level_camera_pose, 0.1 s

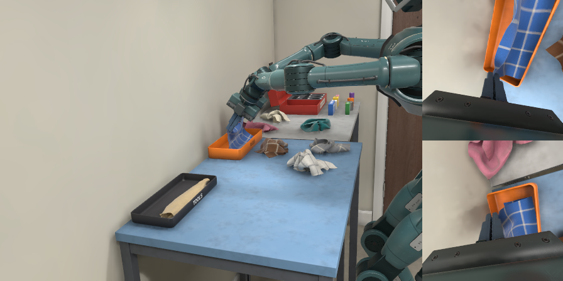R 106 384 1681, -44 81 38, 76 56 -33, 2. L 46 379 1478, -53 82 23, 75 57 -33, 2. Base. Camera 499, -2 28 96, 100 7 0
R526596670456581538576556467002 L512595619447582523575557467002 B500500500

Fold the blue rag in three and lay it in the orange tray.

R522600672455580539575558468000 L507598621446581523574559467000
